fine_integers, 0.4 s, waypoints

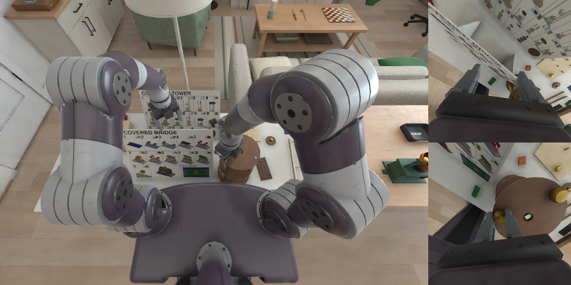R 271 -49 1011, 1 0 -100, 73 -69 0, 26. L 417 184 1036, -1 0 -100, 53 -85 0, 80. Base. Head 0 62. Camera 5 0 1630, 47 0 -88, 0 -100 0
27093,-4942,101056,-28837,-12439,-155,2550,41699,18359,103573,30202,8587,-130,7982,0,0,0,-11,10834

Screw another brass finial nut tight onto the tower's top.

27056,-4957,100915,-26719,-16500,-126,4049,41764,18435,103524,30204,8588,-135,7982,9,75,1,-9,10827
